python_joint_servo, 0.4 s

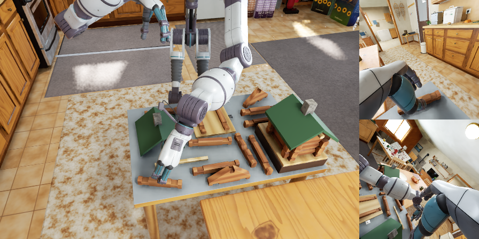R joints 79 53 -31 133 64 -79 17, 619 -151 424, 34 4 -94, 69 67 28, 119, tips 21 -14 152, 30 130 154, 6 130 155. L joints 81 1 -42 51 36 -55 32, 976 -124 95, -3 -38 -92, -100 9 0, 36, tips 21 -29 153, 30 -86 154, 6 -86 154. Torso joints 472. Base. Camera 1473 -38 823, -72 -2 -69, -2 100 0
right.servo_j([1.380, 0.925, -0.546, 2.328, 1.111, -1.385, 0.298])
right.gripper.move(0.119)
right.move_thumb(0.021, -0.014, 0.152)
right.move_index(0.030, 0.130, 0.154)
right.move_middle(0.006, 0.130, 0.155)
left.servo_j([1.414, 0.018, -0.725, 0.887, 0.631, -0.967, 0.563])
left.gripper.move(0.036)
left.move_thumb(0.021, -0.029, 0.153)
left.move_index(0.030, -0.086, 0.154)
left.move_middle(0.006, -0.086, 0.154)
torso.move(0.472)
base.move(0.000, 0.000, 0.000)

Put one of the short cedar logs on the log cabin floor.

right.servo_j([1.382, 0.925, -0.544, 2.328, 1.113, -1.386, 0.298])
left.servo_j([1.412, 0.018, -0.727, 0.884, 0.631, -0.961, 0.562])
left.move_thumb(0.022, -0.030, 0.153)
left.move_middle(0.006, -0.087, 0.154)
